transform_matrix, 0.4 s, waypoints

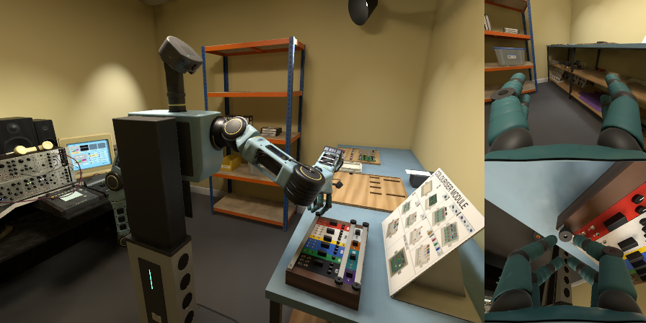R 262 -470 939, -18 18 -97, -71 -71 0, 22, tips 18 -19 131, 19 19 131, -19 11 127, -19 -10 128. L 205 260 733, 83 -54 10, -55 -84 4, 112, tips 19 66 131, 19 -66 131, -19 -66 131, -19 66 131. Base. Camera -649 -614 1401, 85 43 -28, 45 -89 -2
right matrix: 0.684 -0.707 -0.180 0.262 -0.683 -0.708 0.180 -0.470 -0.254 0.000 -0.967 0.939; gripper: 0.022; thumb: 0.018 -0.019 0.131; index: 0.019 0.019 0.131; middle: -0.019 0.011 0.127; ring: -0.019 -0.010 0.128
left matrix: -0.060 -0.549 0.834 0.205 0.085 -0.835 -0.544 0.260 0.995 0.038 0.097 0.733; gripper: 0.112; thumb: 0.019 0.066 0.131; index: 0.019 -0.066 0.131; middle: -0.019 -0.066 0.131; ring: -0.019 0.066 0.131
base: 0.000 0.000 0.000

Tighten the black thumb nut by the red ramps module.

right matrix: 0.934 0.253 -0.251 0.258 0.243 -0.968 -0.068 -0.486 -0.260 0.003 -0.966 0.942; index: 0.019 0.018 0.131; middle: -0.019 0.019 0.131; ring: -0.019 -0.019 0.131
left matrix: -0.061 -0.549 0.834 0.205 0.085 -0.835 -0.544 0.260 0.995 0.038 0.098 0.733
